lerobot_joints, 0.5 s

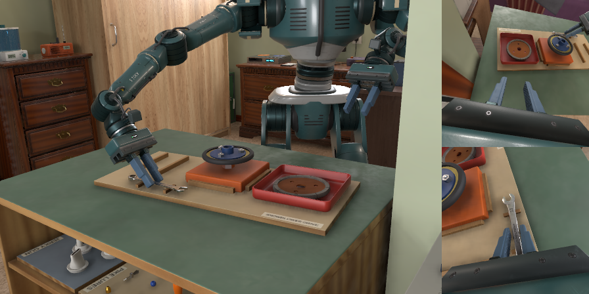R joints 67 43 -93 26 -38 67 -98, 591 -423 30, 31 55 -78, 88 -48 0, 20. L joints 47 43 -63 128 37 -66 -143, 445 57 158, 55 -45 -70, -64 -77 -1, 36. Torso joints 401. Base. Camera 1516 -157 396, -95 -11 -30, -10 99 -4
{"right_j1.pos": 67.5, "right_j2.pos": 43.3, "right_j3.pos": -92.8, "right_j4.pos": 25.6, "right_j5.pos": -37.8, "right_j6.pos": 66.5, "right_j7.pos": -97.7, "right_grip.pos": 19, "left_j1.pos": 47.2, "left_j2.pos": 43.1, "left_j3.pos": -63.1, "left_j4.pos": 127.7, "left_j5.pos": 36.5, "left_j6.pos": -66.4, "left_j7.pos": -143.2, "left_grip.pos": 33, "t1.pos": 401.2, "forward.pos": 0.0, "left.pos": 0.0, "turn_left.pos": 0.0}

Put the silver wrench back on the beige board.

{"right_j1.pos": 68.3, "right_j2.pos": 44.2, "right_j3.pos": -93.2, "right_j4.pos": 27.4, "right_j5.pos": -38.4, "right_j6.pos": 66.1, "right_j7.pos": -96.6, "right_grip.pos": 22, "left_j1.pos": 47.2, "left_j2.pos": 43.1, "left_j3.pos": -63.1, "left_j4.pos": 127.8, "left_j5.pos": 36.5, "left_j6.pos": -66.4, "left_j7.pos": -143.2, "left_grip.pos": 33, "t1.pos": 401.3, "forward.pos": 0.0, "left.pos": 0.0, "turn_left.pos": 0.0}
